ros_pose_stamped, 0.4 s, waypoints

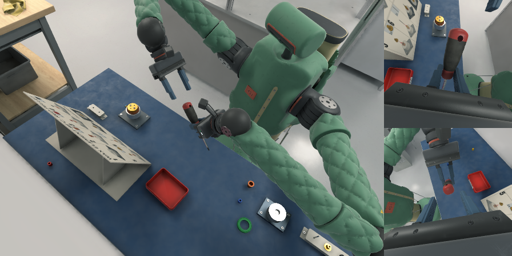R 547 -121 297, -1 71 -71, 100 1 0, 58. L 548 -26 207, 1 -67 -75, -100 -1 0, 27. Base. Camera 936 282 900, -43 -36 -82, -73 68 8
right_pose: {position: {x: 0.5469, y: -0.1213, z: 0.2966}, orientation: {x: -0.651, y: -0.655, z: -0.270, w: 0.273}}
right_gripper: {position: 0.0582}
left_pose: {position: {x: 0.5482, y: -0.0261, z: 0.2067}, orientation: {x: 0.664, y: -0.658, z: 0.253, w: 0.251}}
left_gripper: {position: 0.0265}
base: {forward: 0.0000, left: 0.0000, turn_left: 0.000}

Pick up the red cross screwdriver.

right_pose: {position: {x: 0.5480, y: -0.1121, z: 0.2881}, orientation: {x: -0.651, y: -0.655, z: -0.270, w: 0.273}}
left_pose: {position: {x: 0.5483, y: -0.0260, z: 0.2069}, orientation: {x: 0.664, y: -0.658, z: 0.253, w: 0.250}}
left_gripper: {position: 0.0000}
